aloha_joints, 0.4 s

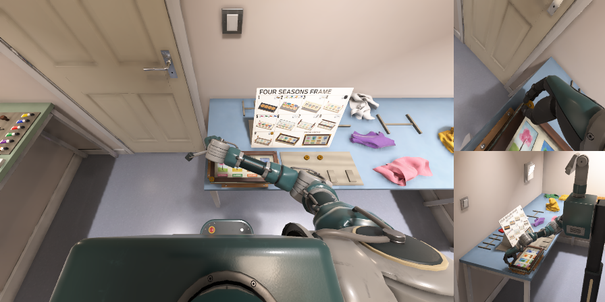R joints 31 20 -69 102 6 -72 57, 461 76 836, 0 1 -100, 96 27 1, 11, tips 17 36 123, 23 54 123, 6 70 126, -10 43 56, -22 41 51. Torso joints 793. Base. Head 0 62. Camera 117 -2 1496, 47 0 -88, 0 -100 0
[0.541, 0.344, -1.199, 1.782, 0.099, -1.264, 0.988, 0.11, 0.017, 0.036, 0.123, 0.023, 0.054, 0.123, 0.006, 0.070, 0.126, -0.010, 0.043, 0.056, -0.022, 0.041, 0.051, 0.793, 0.000, 0.000, 0.000, 0.001, 1.081]

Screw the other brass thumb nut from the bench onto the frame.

[0.542, 0.346, -1.200, 1.781, 0.100, -1.261, 0.985, 0.32, 0.016, 0.025, 0.124, 0.023, 0.070, 0.125, 0.006, 0.069, 0.126, -0.010, 0.041, 0.061, -0.022, 0.039, 0.056, 0.793, 0.000, 0.000, 0.000, 0.000, 1.081]
